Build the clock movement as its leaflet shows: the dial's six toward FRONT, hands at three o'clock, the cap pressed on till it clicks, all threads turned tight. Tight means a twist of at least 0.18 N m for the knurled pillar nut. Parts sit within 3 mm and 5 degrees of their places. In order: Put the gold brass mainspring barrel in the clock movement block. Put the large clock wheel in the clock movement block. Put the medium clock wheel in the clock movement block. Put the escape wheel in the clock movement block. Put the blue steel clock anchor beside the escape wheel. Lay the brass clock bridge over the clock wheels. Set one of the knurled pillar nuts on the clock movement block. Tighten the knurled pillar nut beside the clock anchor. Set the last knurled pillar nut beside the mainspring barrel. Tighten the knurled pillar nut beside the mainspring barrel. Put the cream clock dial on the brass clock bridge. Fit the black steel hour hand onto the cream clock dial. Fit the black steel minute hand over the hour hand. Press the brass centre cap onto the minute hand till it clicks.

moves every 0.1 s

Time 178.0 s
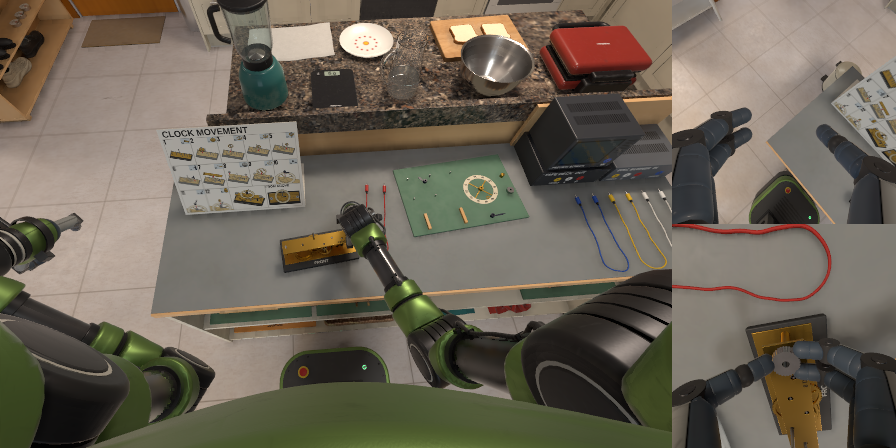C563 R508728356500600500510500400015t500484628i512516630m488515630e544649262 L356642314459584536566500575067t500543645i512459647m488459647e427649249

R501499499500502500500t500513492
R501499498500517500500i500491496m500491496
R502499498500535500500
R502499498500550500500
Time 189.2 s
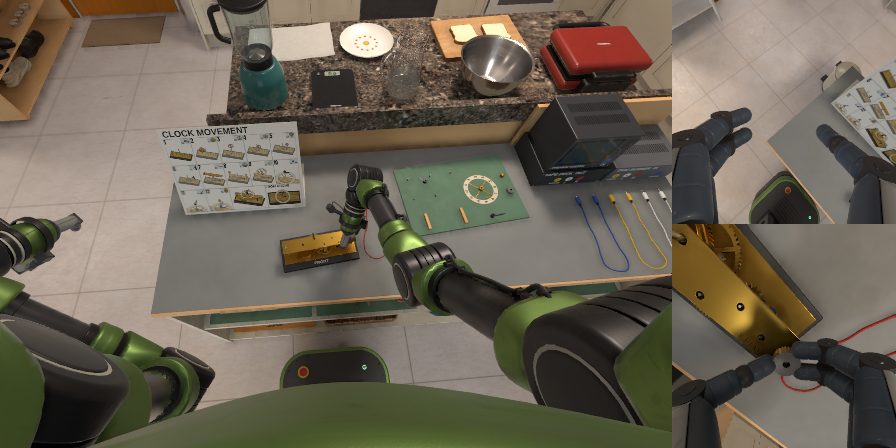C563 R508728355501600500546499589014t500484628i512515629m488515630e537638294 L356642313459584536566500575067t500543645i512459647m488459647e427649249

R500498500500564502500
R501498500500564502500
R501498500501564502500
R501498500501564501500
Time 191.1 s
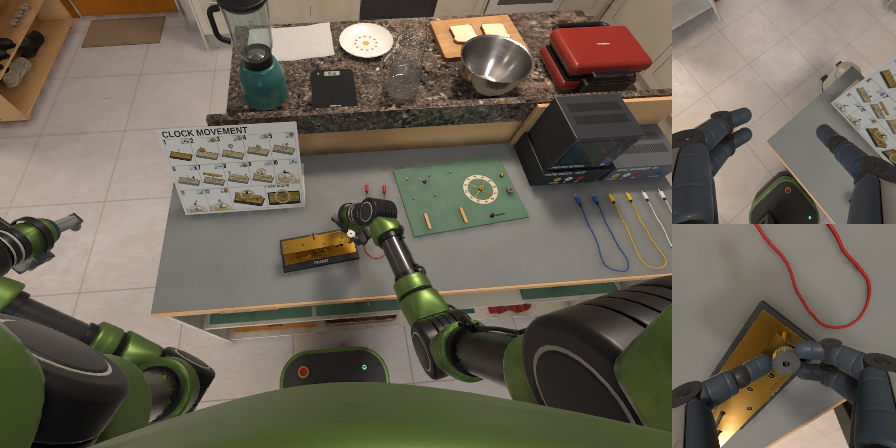C563 R508728356500600500581500441021t500480628i512519629m488518630e546649265 L356642314459584536566500575067t500543645i512459647m488459647e427649249

Rt500498500m500503500
R501500499500497500500t500499501i500502501m500503501
R501500498500479500500t500499501
R501499498500458499500t500499501
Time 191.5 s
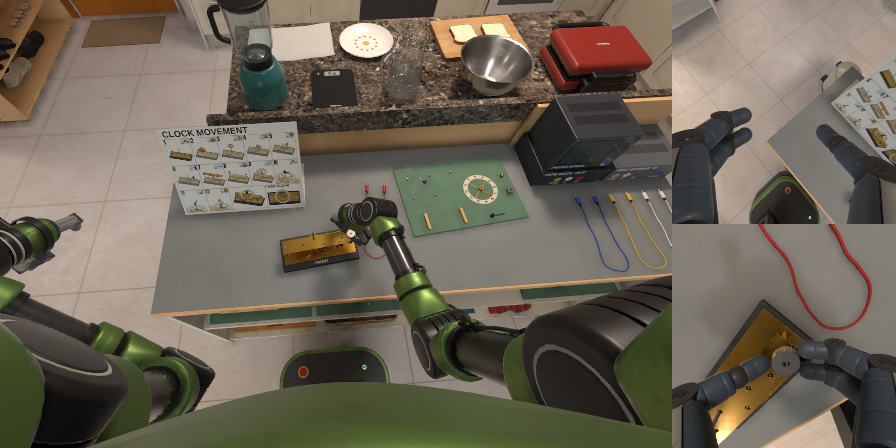C563 R508728356500600500585500447027t500478629i512521630m488522630e545648266 L356642314459584536566500575067t500543645i512459647m488459647e427649249

R500499499500444500500i500501501
R500499499500439500500
R500499499499438501500
R501499499499437501500t500499500
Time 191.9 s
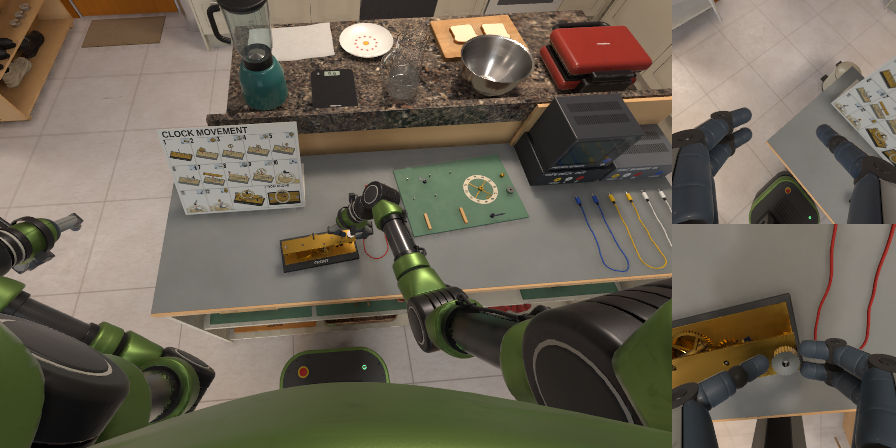C563 R508728355501600501599499515028t500477629i512522630m488522630e544646277 L356642314459584536566500575067t500543645i512459647m488459647e427649249

R501499498499437500500
R501499498499437500500
R501498497499438500500
R501498498499438499500
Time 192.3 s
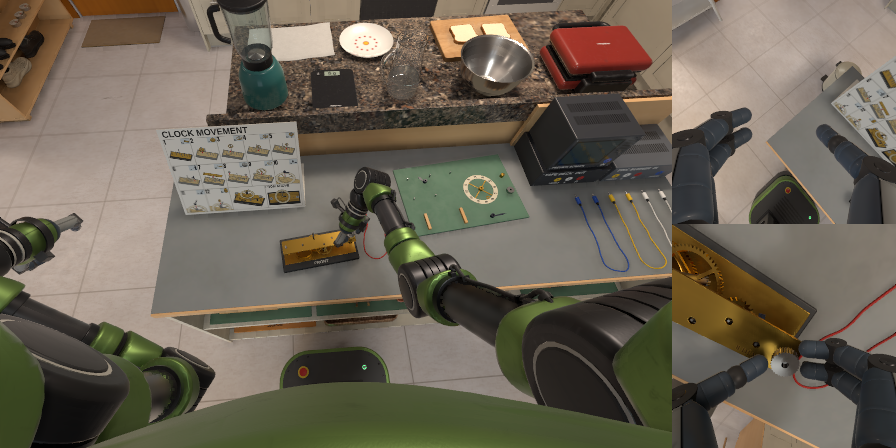C563 R508728355499600501560499580029t500477629i512522631m488522630e539640291 L356642313459584536566500575067t500543645i512459647m488459647e427649249

R501499498499438499500
R501499498499437499500
R502499498499437499500
R502498498500437499500
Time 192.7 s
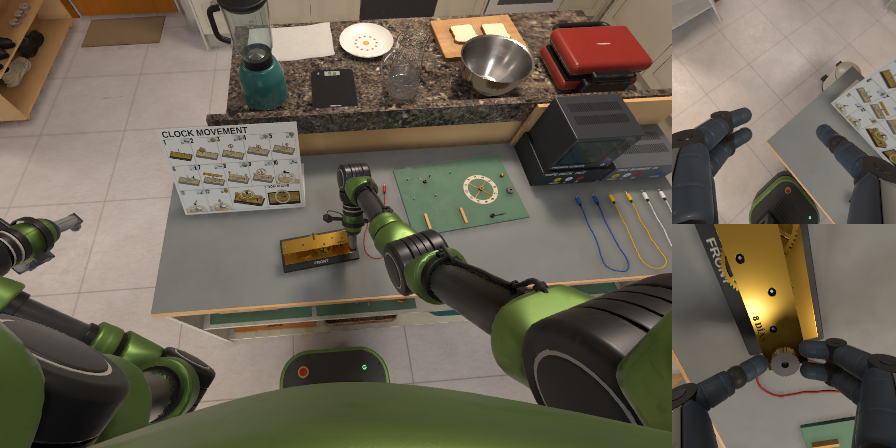C563 R508728355499600500487500599029t500476629i512522631m488522630e533634299 L356642313459584536566500575067t500543645i512459647m488459647e427649248

R502498499500438499500
R502499498500438499500
R501499499500438499500
R501499499500438499500
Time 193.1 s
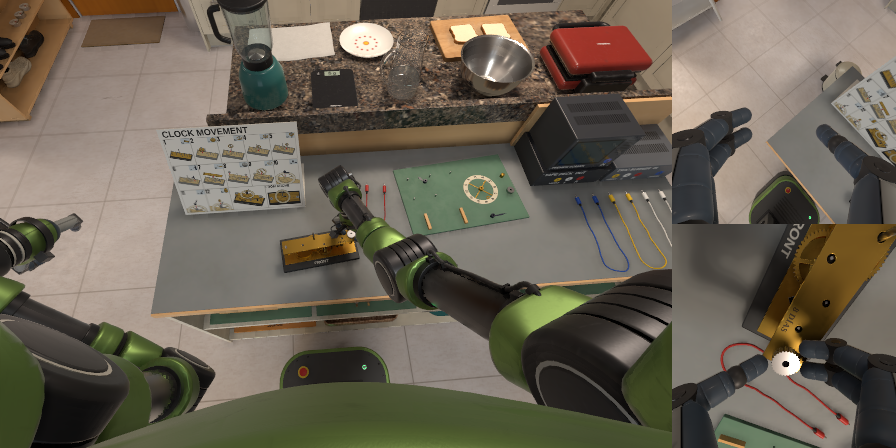C563 R509728355499600500429499570029t500476629i512522631m488522630e529635295 L356642313459584536566500575067t500543645i512459647m488459647e427649248

R501499499501438499500
R501500499501438500500
R501500499501437500500
R502499500501437500500
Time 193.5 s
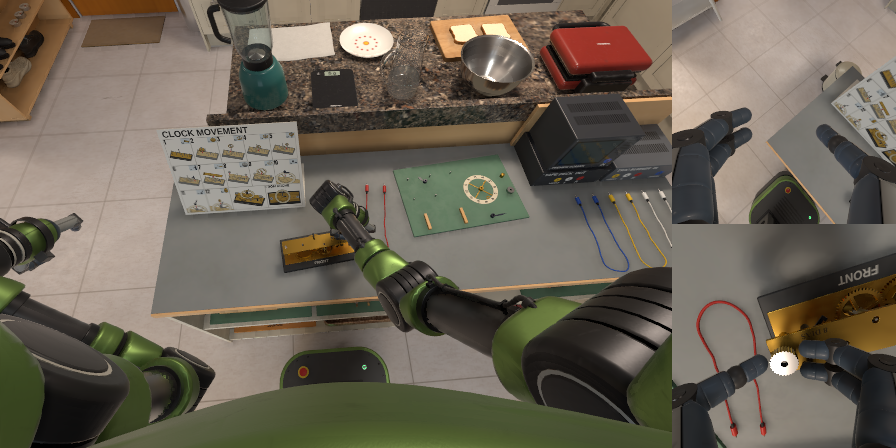C563 R509728355499600499400499491029t500476629i512522631m488522630e531642283 L356642313459584536566500575067t500543645i512459647m488459647e427649249

R501499500501437500500
R501499500501438500500
R500500499501438500500
R501500499501438500500
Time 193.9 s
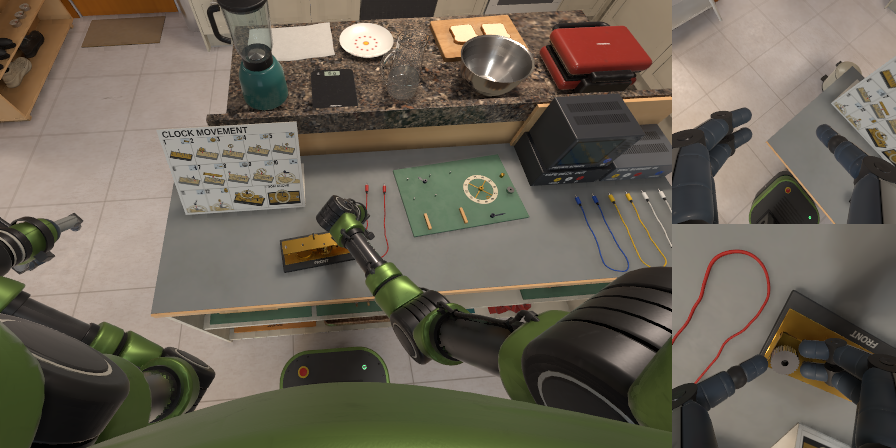C563 R509728356500600499435499424029t500476629i512522631m488522630e538647271 L356642314459584536566500575067t500543645i512459647m488459647e427649249

R501500499501440501500
R500499500502443501500
R500499501502459502500
R500499501502478502500
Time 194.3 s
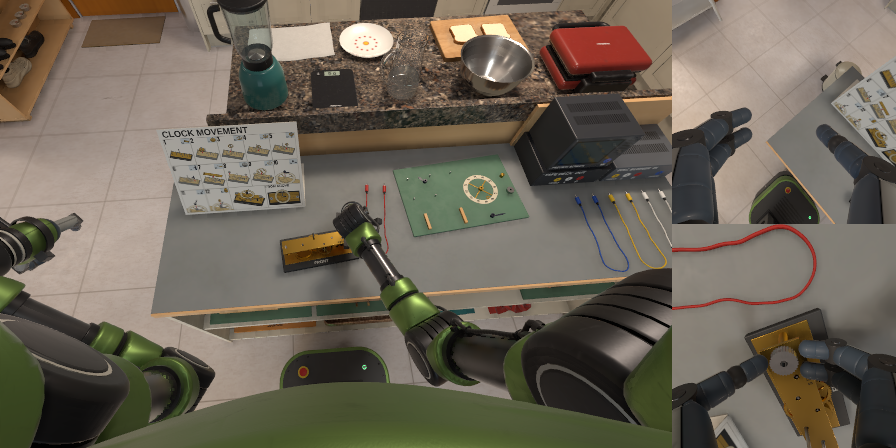C563 R508728356501600499497499400029t500476629i512522631m488522630e543649263 L356642314459584536566500575067t500543645i512459647m488459647e427649249

R501499500
hold
hold
Rt500502500i500498500m500498500
Rt500505500i500495500m500495500
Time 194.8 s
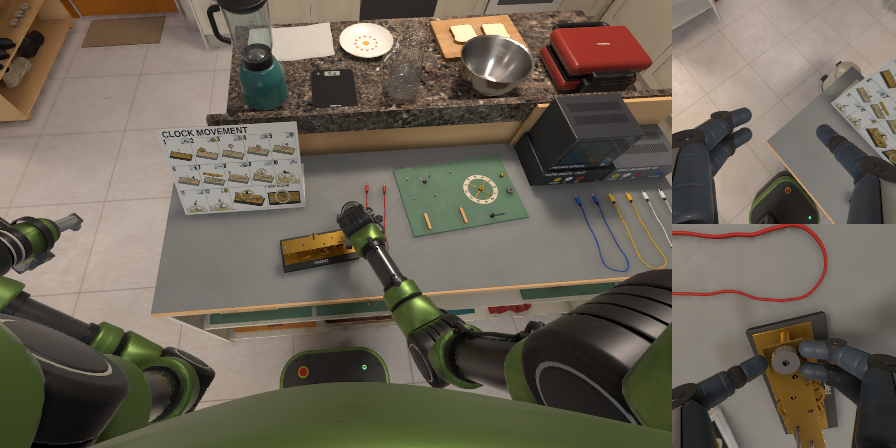C563 R508728356500600500504500400028t500477629i512522631m488522630e544649262 L356642314459584536566500575067t500543645i512459647m488459647e427649249

hold
Rt500505500i500495500m500495500
Rt500505500i500495500m500495500
Rt500499500i500499500m500495500
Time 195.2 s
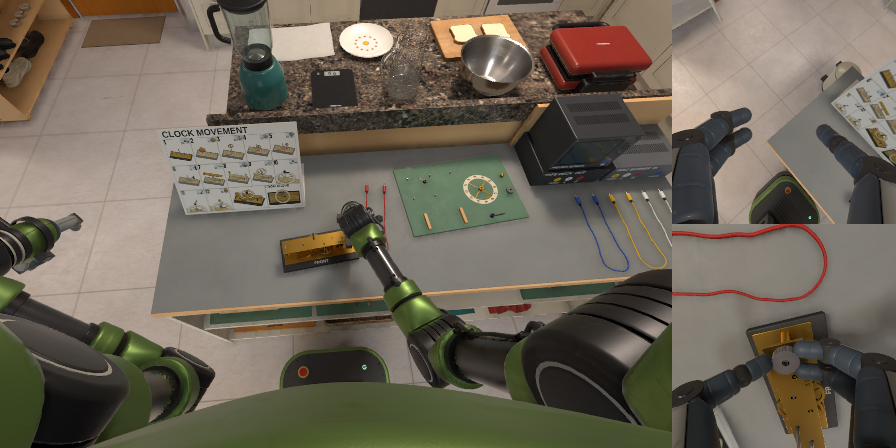C563 R508728356499600500504500400018t500482630i512517631m488516631e544649262 L356642314459584536566500575067t500543645i512459647m488459647e427649249

Rt500501499i500499499m500499499
Rt500507496i500495497m500496497
Rt500512493i500491496m500493496
Rt500510495i500493497m500494497
R501499499500501500500t500510495i500492497m500493497
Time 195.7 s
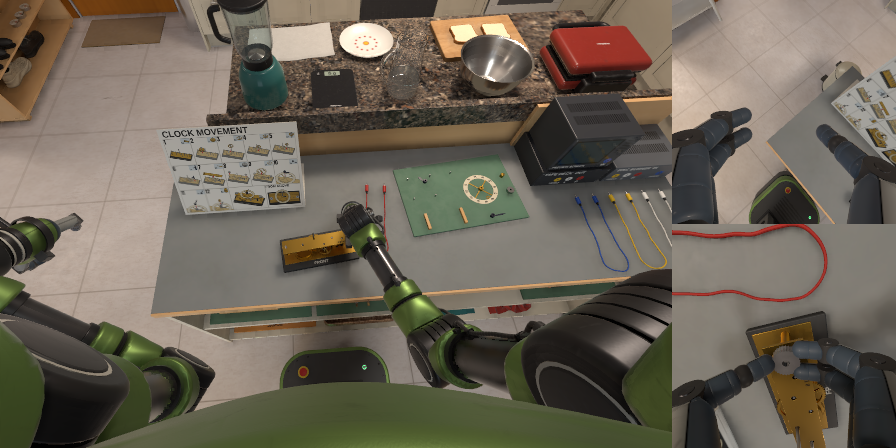C563 R508728356500600500504500400015t500483628i512516630m488515630e544649262 L356642314459584536566500575067t500543645i512459647m488459647e427649249

R501499498500516500500
R501499498500536500500
R501499498500552500500t500510494i500492496m500493496
R501499498500561500500t500512494i500491496m500492496
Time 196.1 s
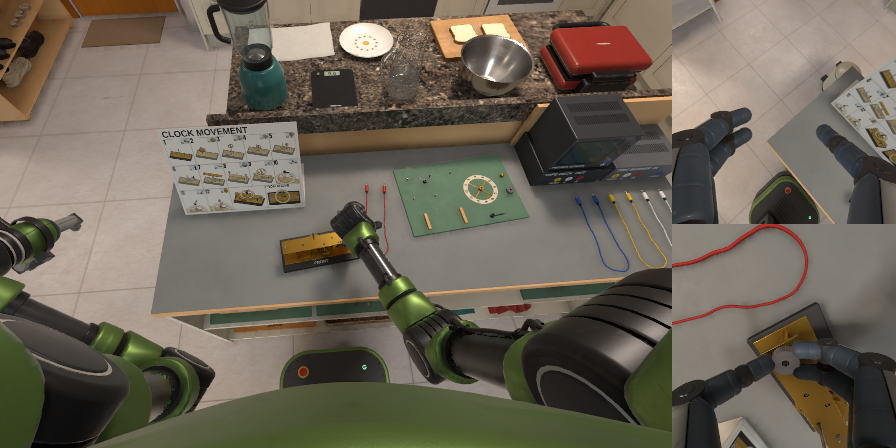C563 R508728356499600499470499405015t500483628i512515630m488515630e542648265 L356642314459584536566500575067t500543645i512459647m488459647e427649249

R501499498500564499500t500512492i500491495m500491495
R501499498500565499500t500512493
R501499498500565499500
R501499498500566499500
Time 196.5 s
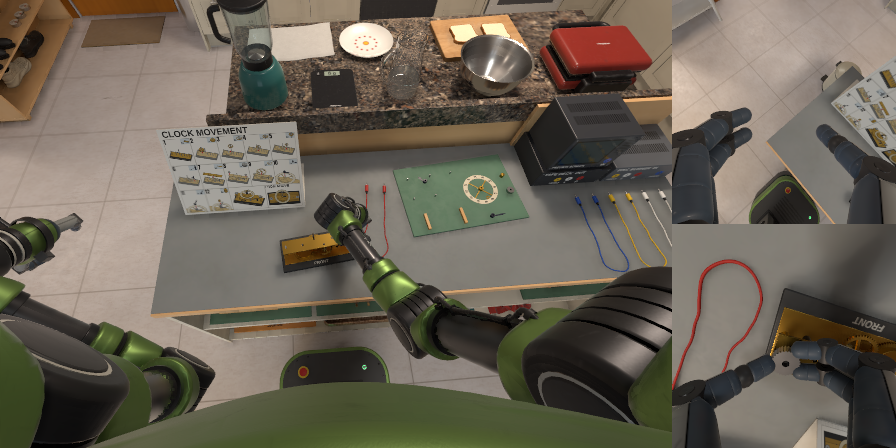C563 R509728356499600500411499454014t500484628i512515630m488514630e535645276 L356642313459584536566500575067t500543645i512459647m488459647e427649249

R500499498499566499500
R500498498499565499500
R500498498499565500500
R500498498499565500500
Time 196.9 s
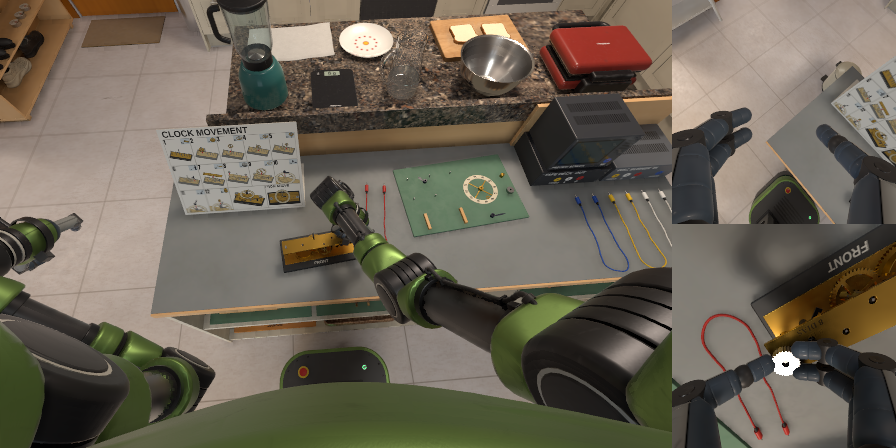C563 R509728355499600501405499532014t500484628i512515630m488514630e529638290 L356642313459584536566500575067t500543645i512459647m488459647e427649249

R500498498499566500500
R499498498499565500500
R499498498499565500500
R499498499499565501500
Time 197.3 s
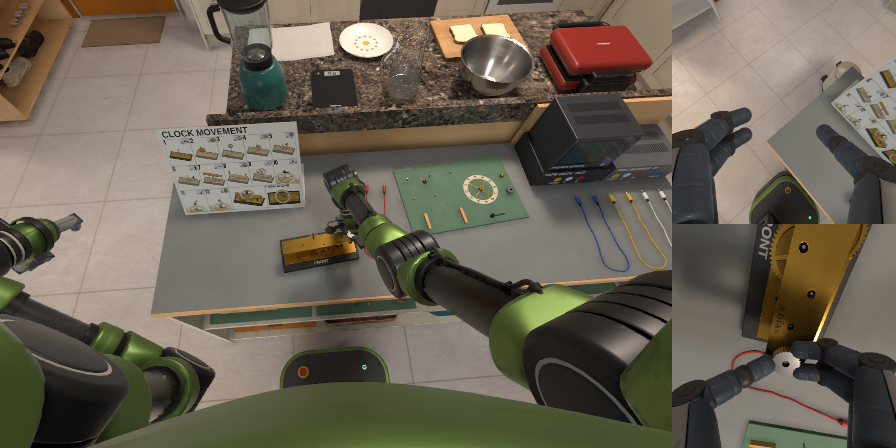C563 R509728355500600501448499585014t500484628i512515630m488514630e530634298 L356642313459584536566500575067t500543645i512459647m488459647e427649248

R499498499499565501500
R499498499499565501500
R500498499499558501500
R500498499499547501500
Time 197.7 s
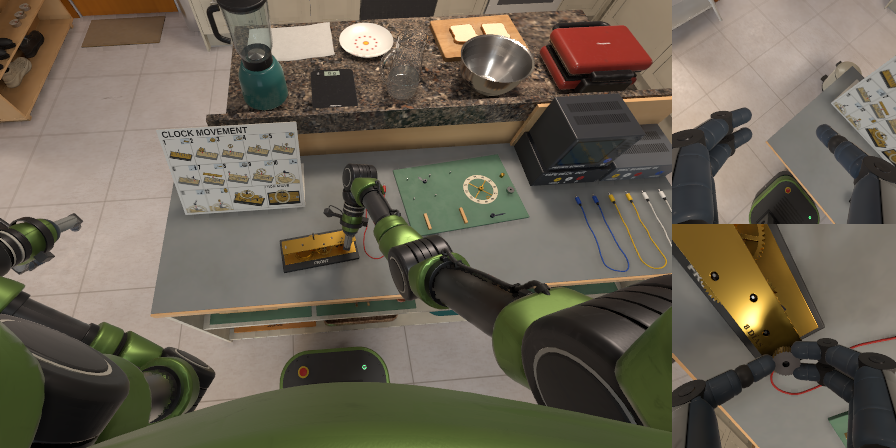C563 R508728355500600500533500595014t500484628i512515630m488515630e536637296 L356642313459584536566500575067t500543645i512459647m488459647e427649248

R500498499500538501500
R500498499500534500500
R500498499500528500500
R500498499500520500500
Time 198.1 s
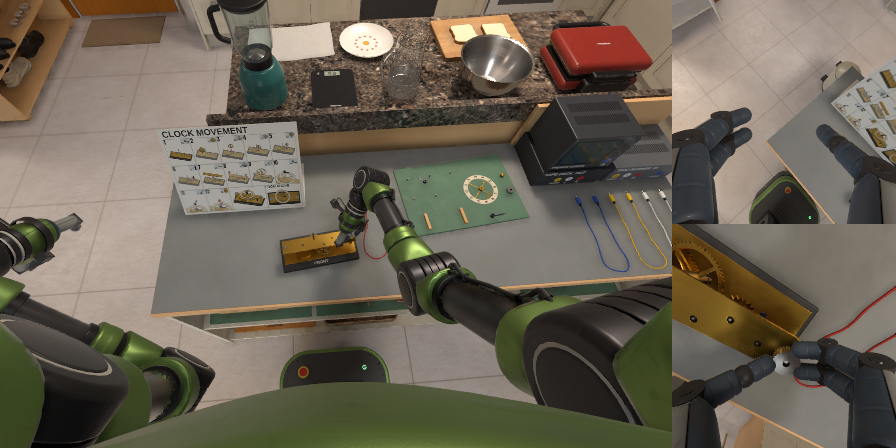C563 R508728355500600499570500572014t500484628i512515630m488515630e540640290 L356642313459584536566500575067t500543645i512459647m488459647e427649248

R500498499500514501500
R500498499501512501500
R501498499501511500500
R501498499500511500500
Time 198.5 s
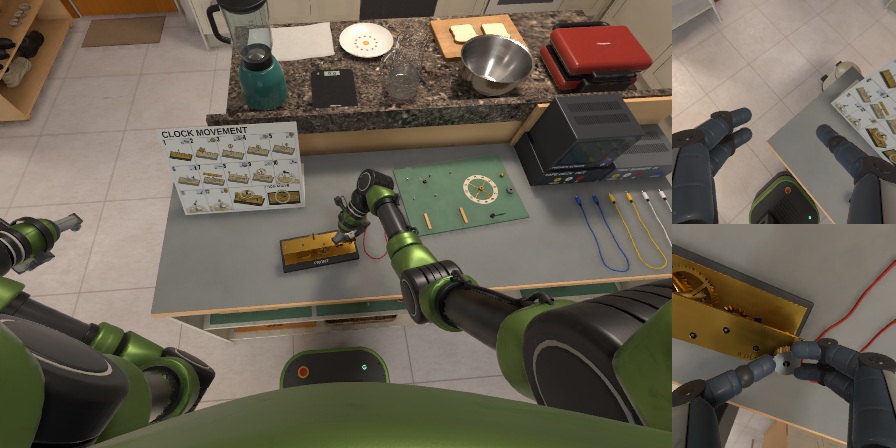C563 R508728355500600500580500559014t500484628i512515630m488515630e541642286 L356642313459584536566500575067t500543645i512459647m488459647e427649248

R501498499500511500500
R501498499500511500500
R501498499500511500500
R500498499500511500500
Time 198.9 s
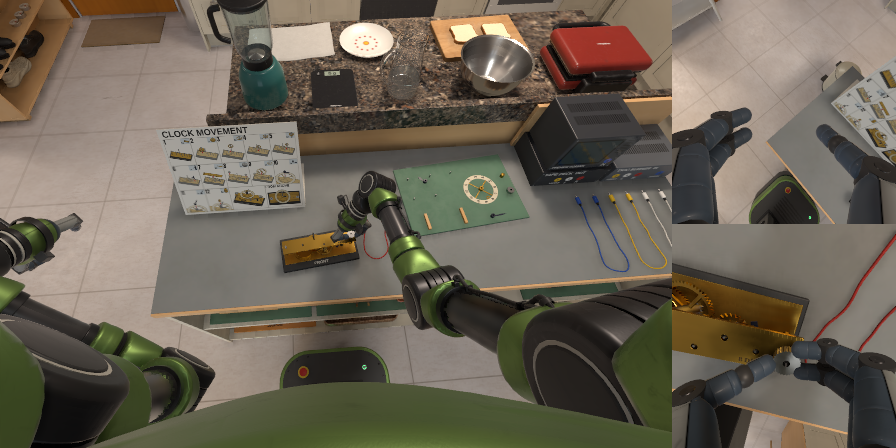C563 R508728355500600499588500548014t500484628i512515630m488515630e542643284 L356642313459584536566500575067t500543645i512459647m488459647e427649248

R500498499500511500500
R501498499501511500500
R501498499501511500500
R501498499500511500500
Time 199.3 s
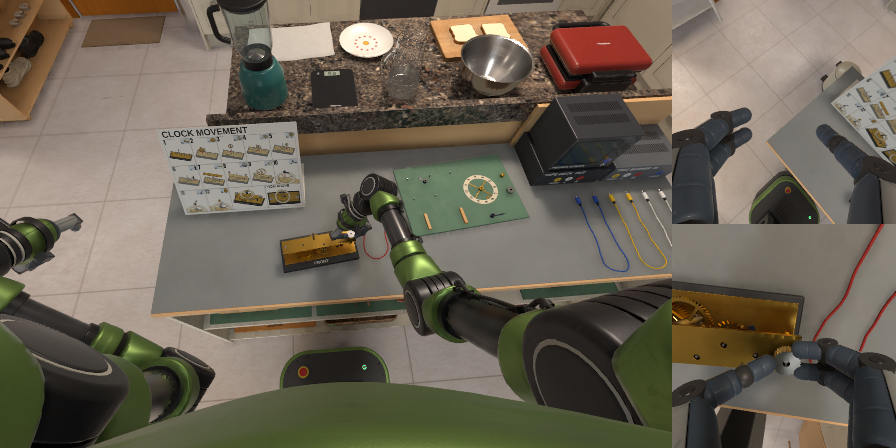C563 R508728355500600500593500537014t500484628i512515630m488515630e543644282 L356642313459584536566500575067t500543645i512459647m488459647e427649248

R501498499500511501500
R501498499500511501500
R501498499500511500500
R501498499500511500500
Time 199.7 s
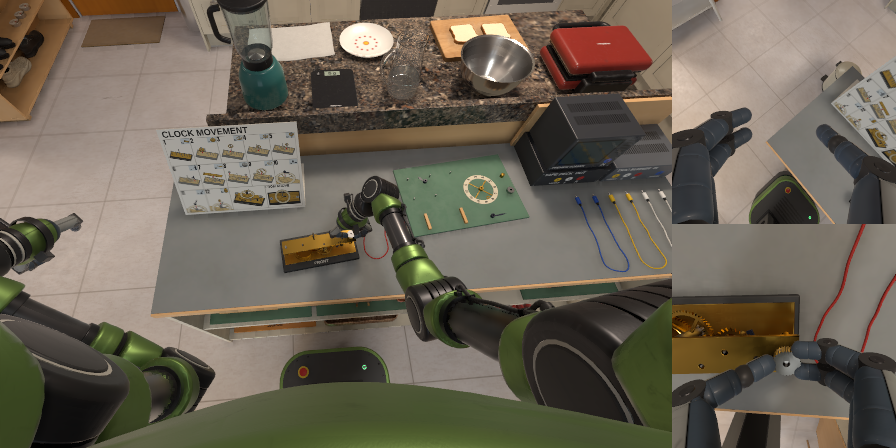C563 R508728355500600499597500524015t500484628i512515630m488516630e543645279 L356642313459584536566500575067t500543645i512459647m488459647e427649248

R501498499500511500500
R501498499501511500500
R501498499501511500500t500511495m500489494
R501498498500511500500
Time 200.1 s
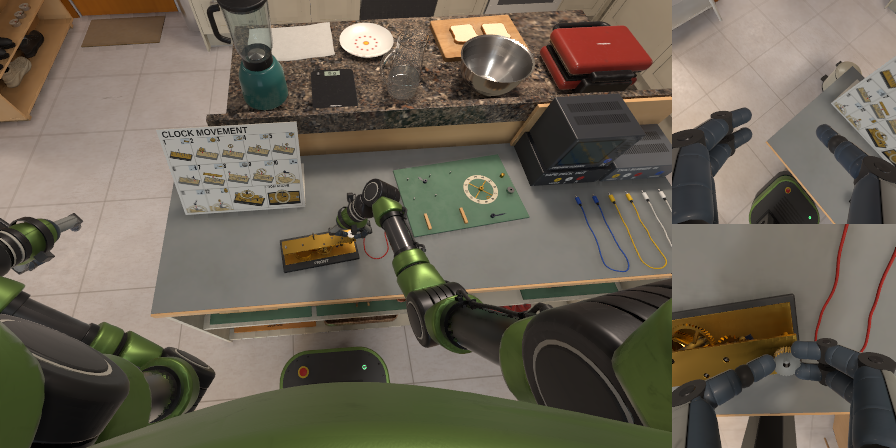C563 R508728355500600500599500513015t500484628i512515630m488516630e544646277 L356642313459584536566500575067t500543645i512459647m488459647e427649248

R501498498500512500500
R501498498500512500500
R501498497501516500500
R501498497501522500500
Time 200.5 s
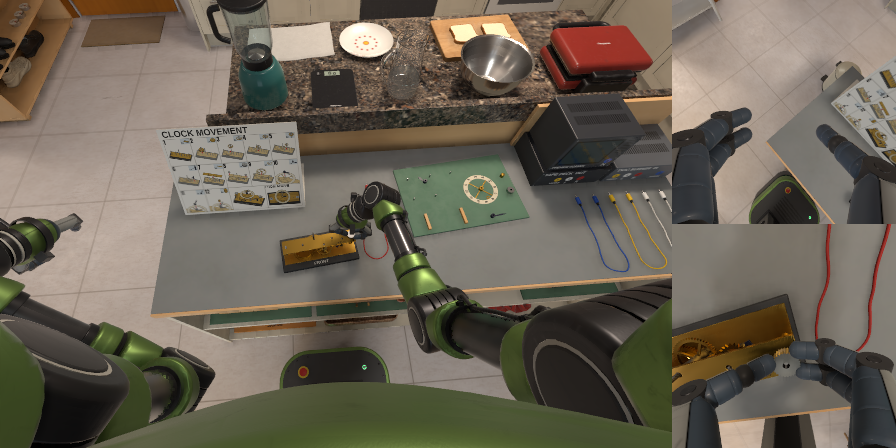C563 R508728355500600499600500499014t500484629i512513630m488517630e544646274 L356642313459584536566500575067t500543645i512459647m488459647e427649248

R501498497500528500500
R501498497500532500500
R500498498501528500500
R500498497501521500500
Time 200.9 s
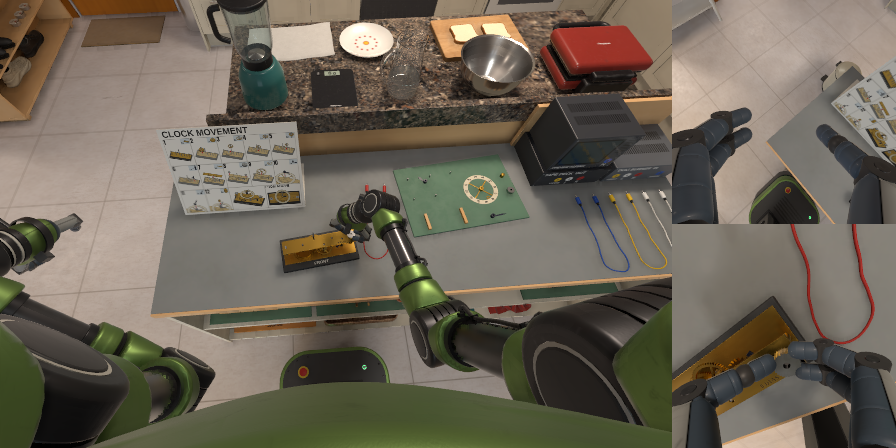C563 R508728356500600499593500463013t500485628i512512630m488517630e545648269 L356642313459584536566500575067t500543645i512459647m488459647e427649248

R500498497501515500500t500510494i500495496m500487493
R501499499500495500500
hold
hold
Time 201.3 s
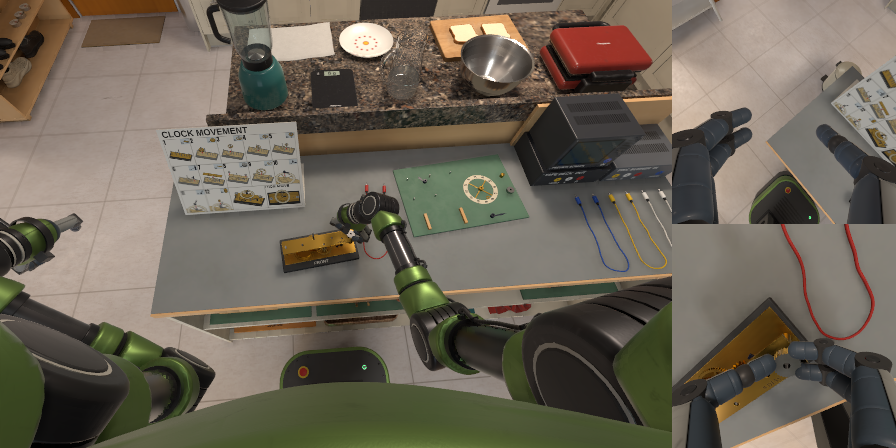C563 R508728356500600499591500459013t500485628i512512630m488516630e545648269 L356642313459584536566500575067t500543645i512459647m488459647e427649248

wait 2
Rt500506497i500497498m500493497
Rt500501500i500499500m500499500
Rt500499500i500501500m500501500
Rt500497500i500503500m500502500
Rt500496500i500504500m500503500
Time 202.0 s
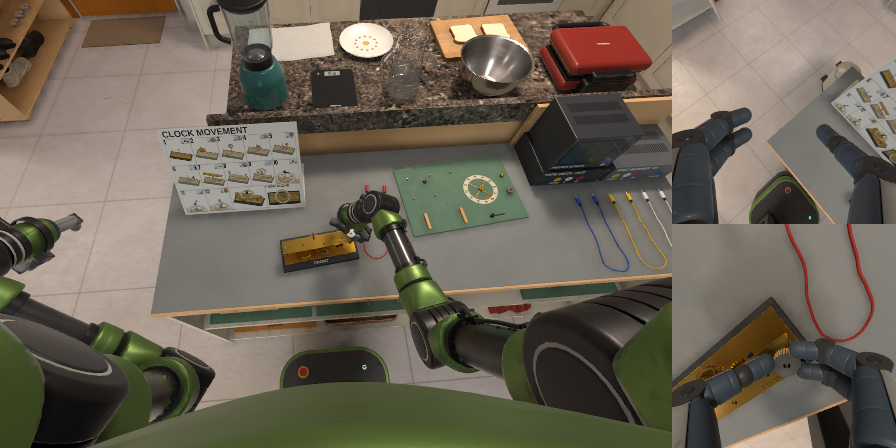C563 R508728356500600500592500462017t500483629i512514630m488518630e545648269 L356642314459584536566500575067t500543645i512459647m488459647e427649249

Rt500493500i500510500m500507500
Rt500491500i500513500m500510500
Rt500493500i500509500m500506500
Rm500502500
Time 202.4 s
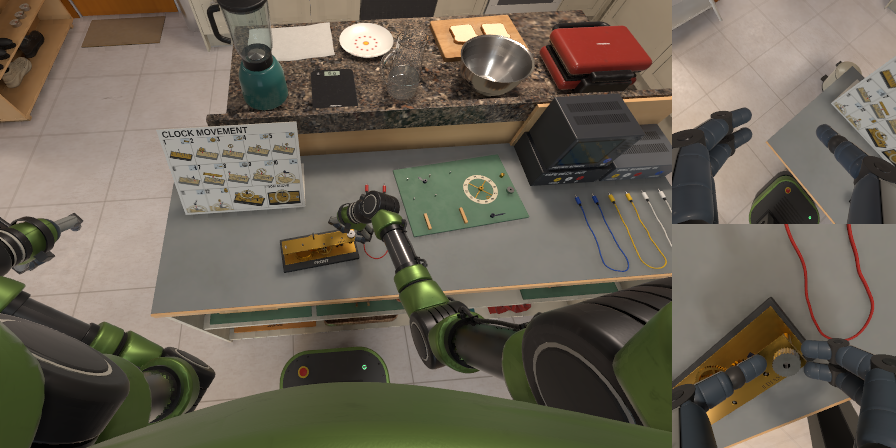C563 R508728356500600500592500462032t500475629i512524630m488526630e545648269 L356642314459584536566500575067t500543645i512459647m488459647e427649249

hold
R500495499
R500487499
R501480499502497499500
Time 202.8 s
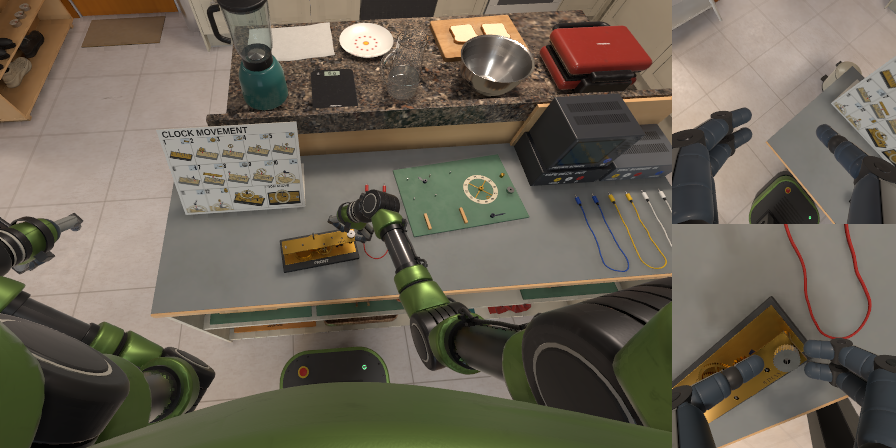C563 R508726356500600500593500462036t500473629i512526630m488526630e545648269 L356642314459584536566500575067t500543645i512459647m488459647e427649249

R502479499507490496500
R504481500511484494500
R508484502514478492500
R512486505515475490500
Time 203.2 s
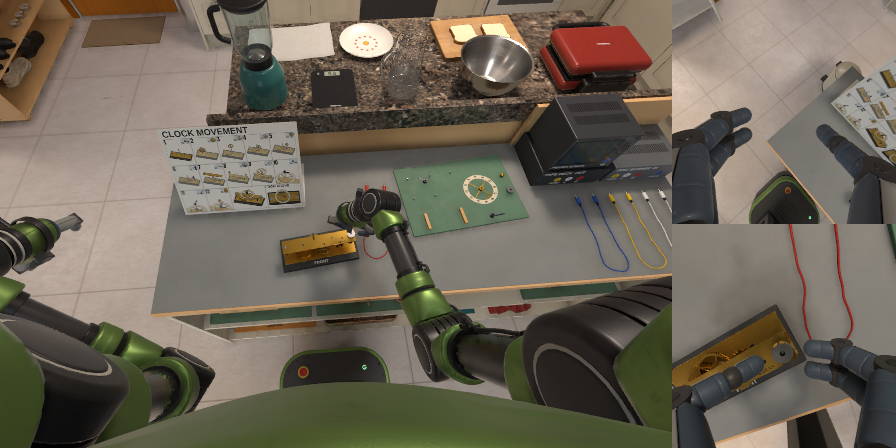C563 R510719357506599514598496482036t500473629i512526630m488526630e546649264 L356642314459584536566500575067t500543645i512459647m488459647e427649249

R515488506515473489500
R517491508515473489500
R518493509514472489500
R519495509511471488500
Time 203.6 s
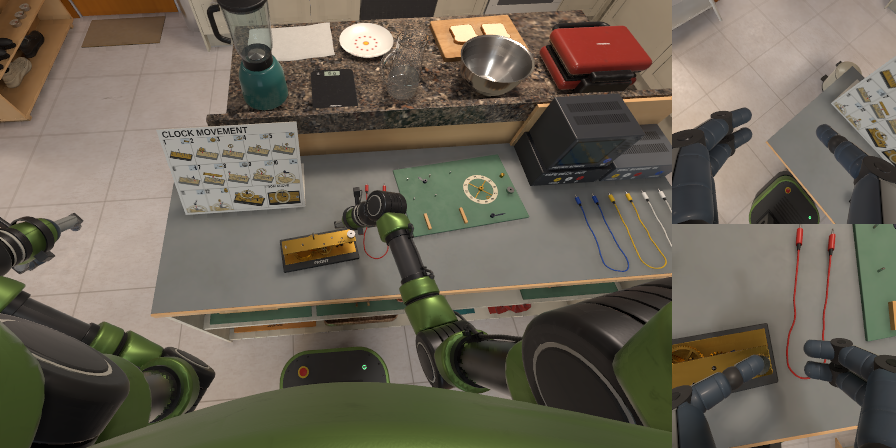C563 R515716360511594532598485510036t500473629i512526630m488526630e547649261 L356642314459584536566500575067t500543645i512459647m488459647e427649249

R519496510509470488500
R520497511507470488500
R520498511505470487500
R521498511503470487500
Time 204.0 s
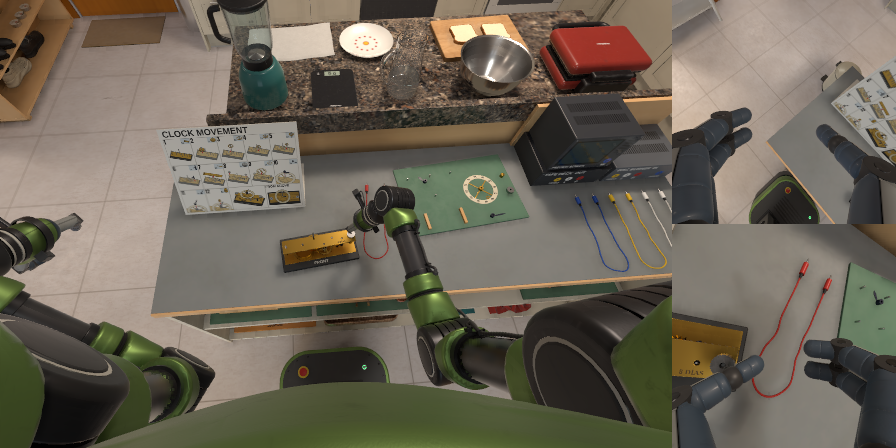C563 R523715365510588546582466546036t500473629i512526630m488526630e548649262 L356642314459584536566500575067t500543645i512459647m488459647e427649249

R521498511501470487500
R521498512500470487500
R521498511499469487500
R521498512499469487500
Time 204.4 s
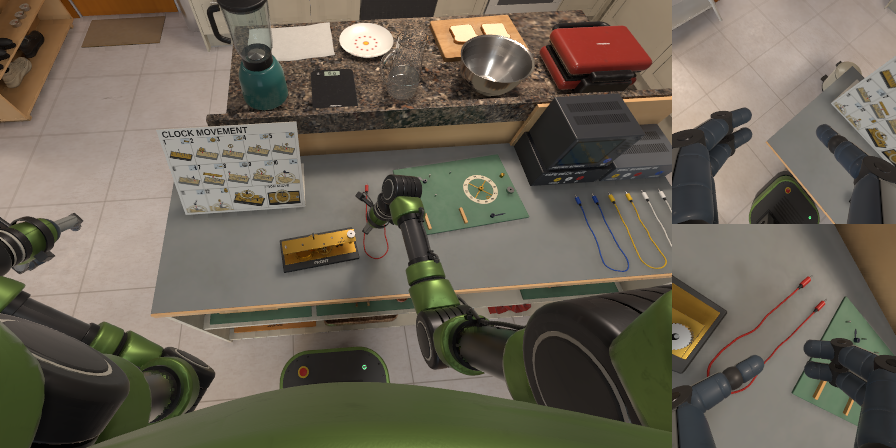C563 R529715369506587550557456569036t500473629i512526630m488526630e547648268 L356642314459584536566500575067t500543645i512459647m488459647e427649249

R521498511499469486500
R521498512500470486500
R520498511500471487500
R519498511500473488500
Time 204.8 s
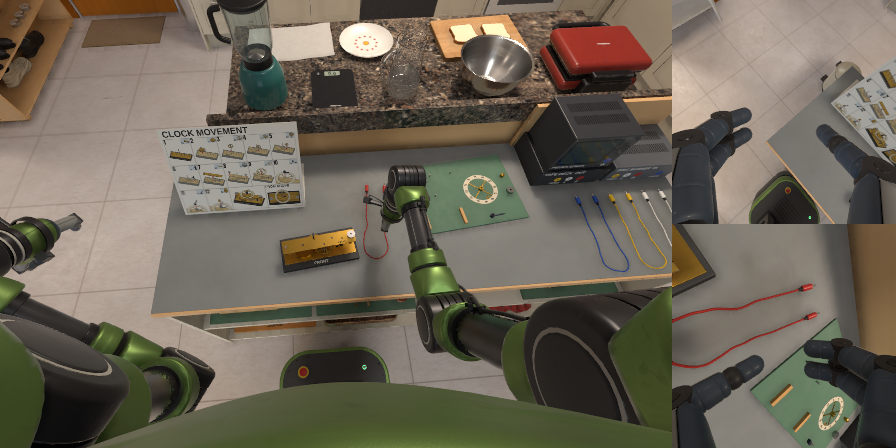C563 R536714373501586551520450584036t500473629i512526630m488526630e548647274 L356642314459584536566500575067t500543645i512459647m488459647e427649249

R517498509499476489500
R514498508500480491500
R511499505500485493500
R508499503500490495500
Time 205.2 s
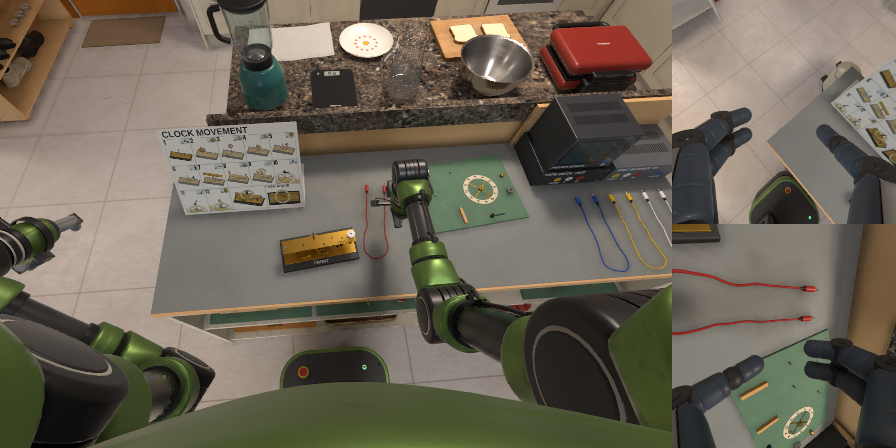C563 R542714377497586550490450586036t500473629i512526630m488526630e548646278 L356642313459584536566500575067t500543645i512459647m488459647e427649249

R504499501
R502499500500498499500
hold
hold
hold
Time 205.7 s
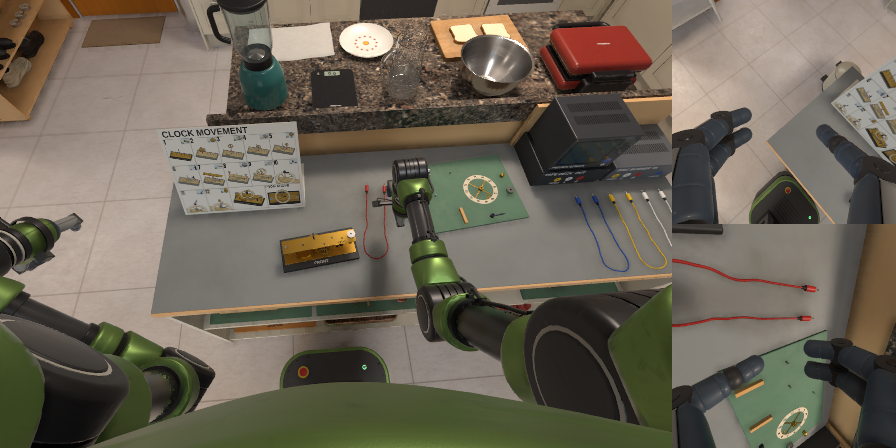C563 R542714377497587550486450586036t500473629i512526630m488526630e548645279 L356642314459584536566500575067t500543645i512459647m488459647e427649249

B500498500
B500491500
B500480500
B500469501
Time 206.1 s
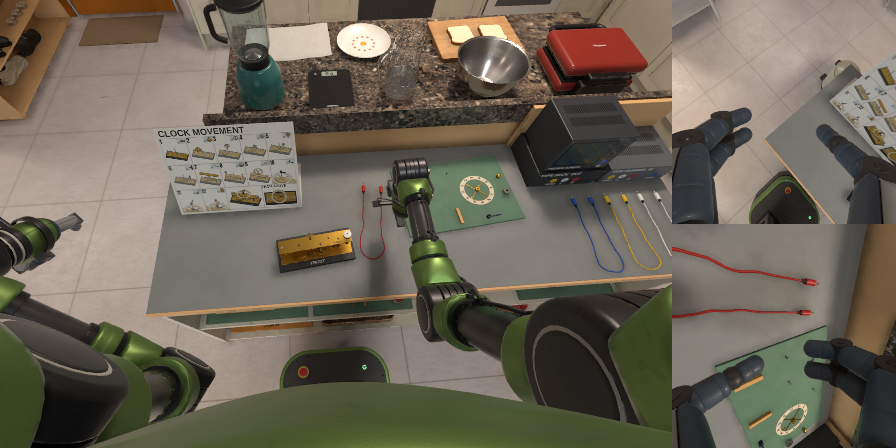C563 R544714377498587550486450586036t500473629i512526630m488526630e549645279 L358643314460584536566499575067t500543645i512459647m488459647e428649249

B501459501
B501450500
B500443500
B500439501
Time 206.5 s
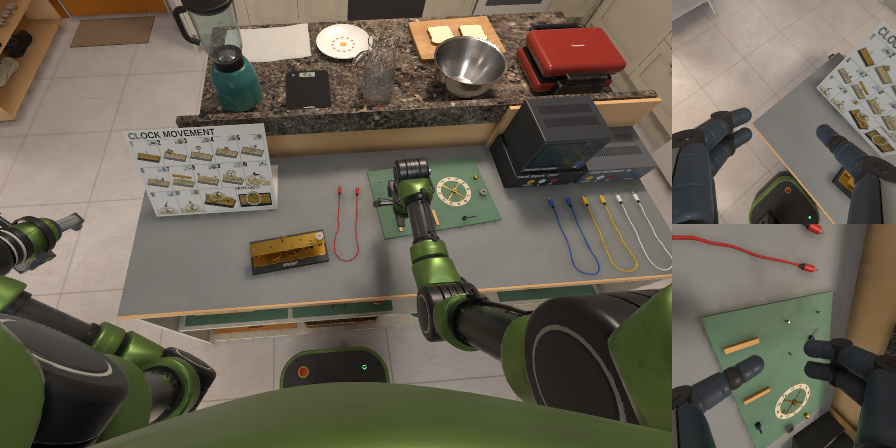C563 R543714377497587550486450586036t500473629i512526630m488526630e545645278 L357642314459584536566500575067t500543645i512459647m488459647e424649248

B501437501
B501436501
B500436500
B500439500
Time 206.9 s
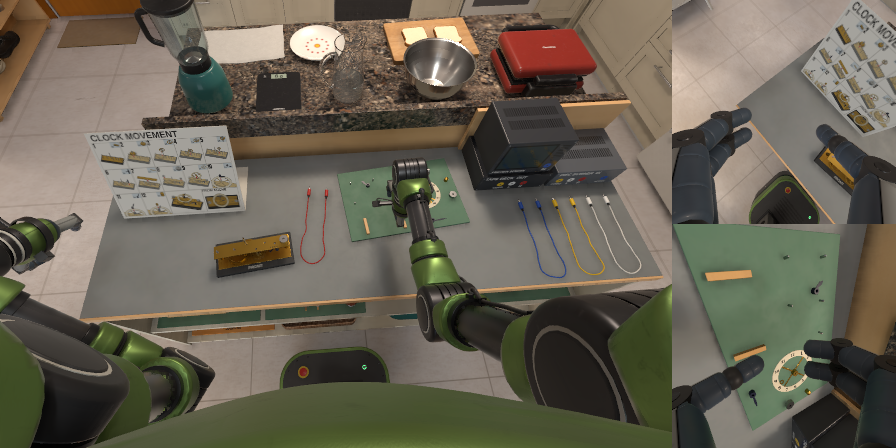C563 R542714377497587550486450586036t500473629i512526630m488526630e544645278 L356642314459584536566500575067t500543645i512459647m488459647e423649248

B500444501
B500451501
B500460500
B501470500
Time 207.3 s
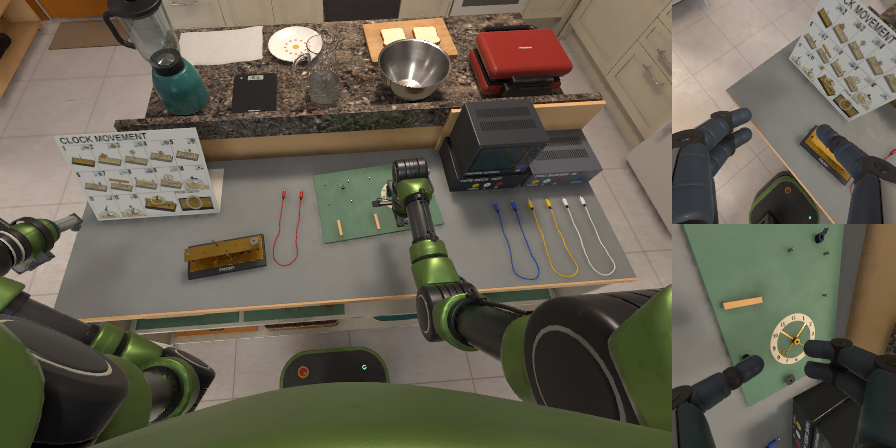C563 R541714377497587550487450586036t500473629i512526630m488526630e546645279 L356641313459584536566500575067t500543645i512459647m488459647e425649249

B501480500
B500491500
hold
hold
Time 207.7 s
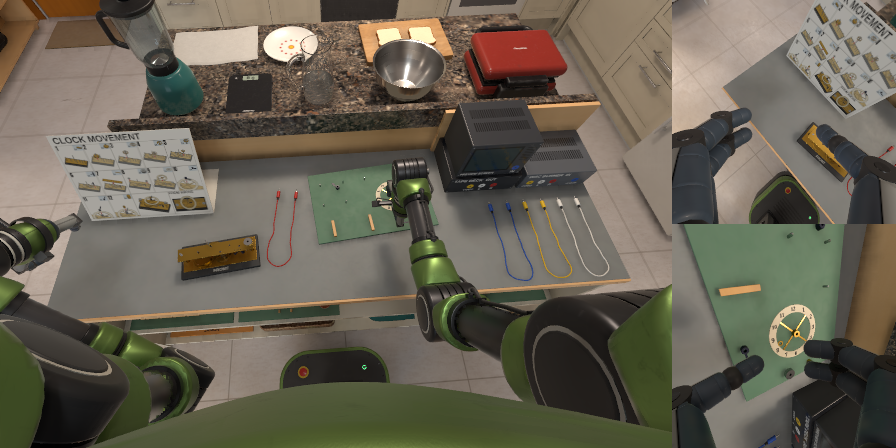C563 R541714377497587550486450586036t500473629i512526630m488526630e547645278 L356642313459584536566500575067t500543645i512459647m488459647e426649248

hold
hold
hold
hold
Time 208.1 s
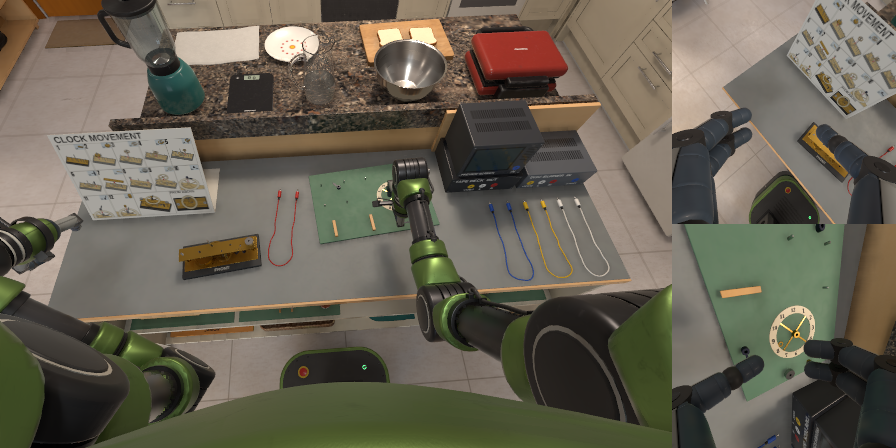C563 R542714377497587550486450586036t500473629i512526630m488526630e548645279 L356642314459584536566500575067t500543645i512459647m488459647e427649249

hold
hold
hold
R500501499 L500501499
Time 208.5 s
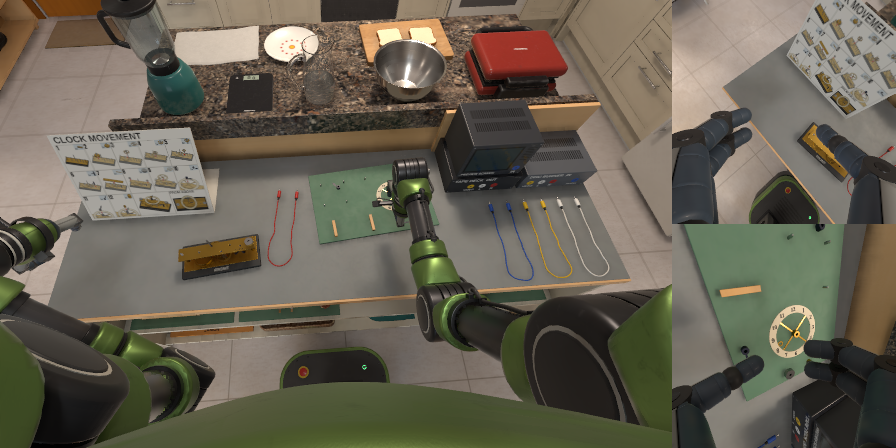C563 R542714377497587550486450586036t500473629i512526630m488526630e548645279 L356642313459584536566500575067t500543645i512459647m488459647e427649249

R501506499e500506501 L501506499e500507500
R501514499e500515501 L502514499e500515500
R501523499e500522501 L502523499e501523500
R501530499e500525502 L501529499e503526499
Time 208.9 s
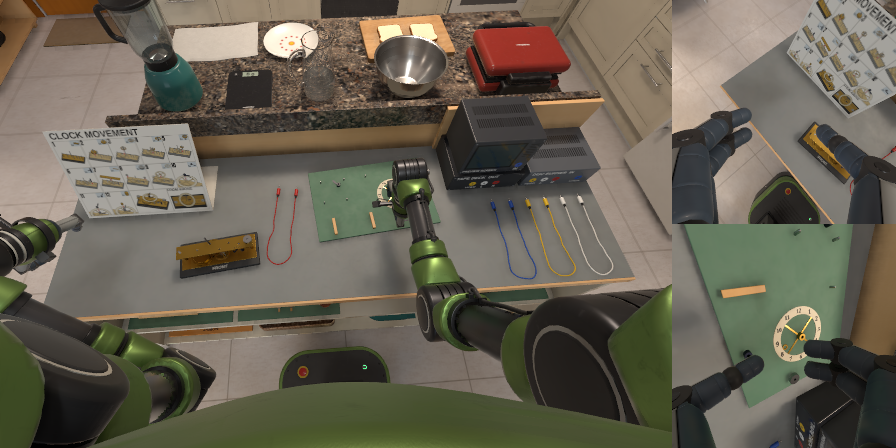C563 R542715377497587550486450586036t500473629i512526630m488526630e548644279 L356643314459584536566500575067t500543645i512459647m488459647e427648249

R500529499e500525502 L500529499e502526499
R500527499e500525501 L500527499e501525499
R500524499e500524501 L501525498e500525500
R501523499e500525501 L501523498e499525501
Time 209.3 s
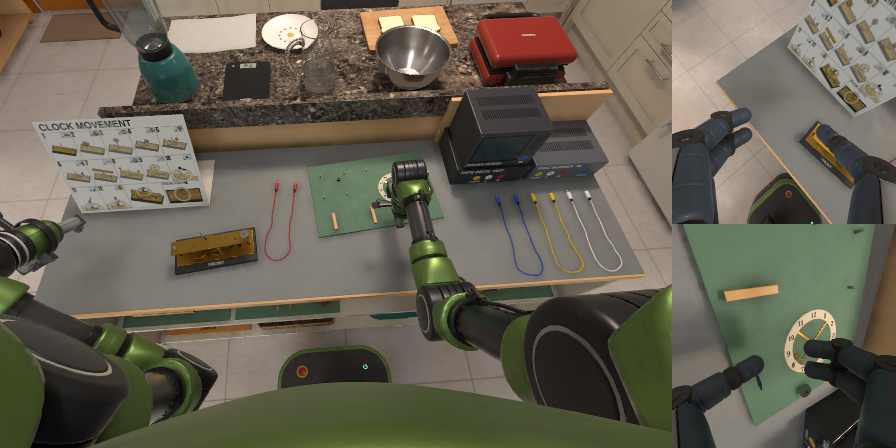C563 R542716377497587550486450586036t500473629i512526630m488526630e548644279 L356644314459584536566500575067t500543645i512459647m488459647e428648248

R501518499e500525500 L501518499e496525502
R501510499e500517500 Le495517503
hold
hold
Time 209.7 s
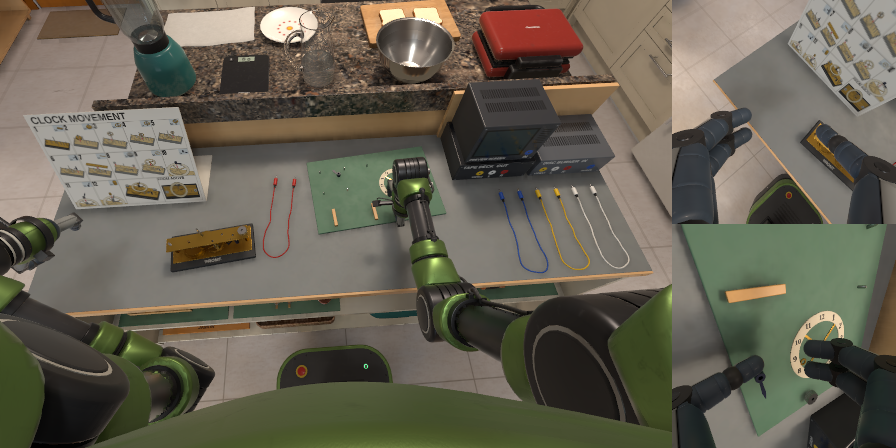C563 R542714377497587550486450586036t500473629i512526630m488526630e548645278 L356642314459584536566500575067t500543645i512459647m488459647e427649249

hold
R503499503500496499500 L501500498
R505497508501491497500
R508495515501485496500
R510494519501480494500
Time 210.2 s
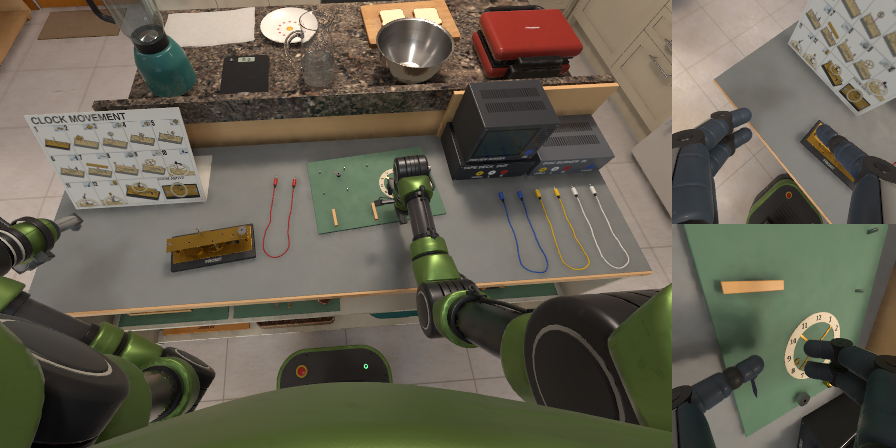C563 R543713380495586550477450584036t500473629i512526630m488526630e548645281 L356642314459584536566500575067t500543645i512459647m488459647e427649249

R512494523501475493500
R514496524502472491500
R517498524502470491500
R518500522503469490500
